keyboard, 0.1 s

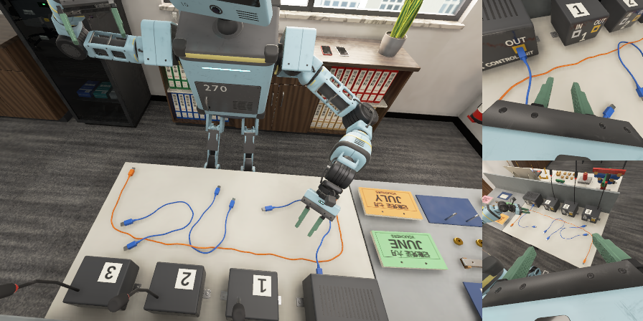R -381 268 659, 39 63 -67, -86 -2 -51, 110. L 233 701 299, -46 70 -55, -77 0 64, 36. Base. Camera 789, 3 77 64, 100 -3 0

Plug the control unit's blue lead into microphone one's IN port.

L> a7 f2 w12 e4
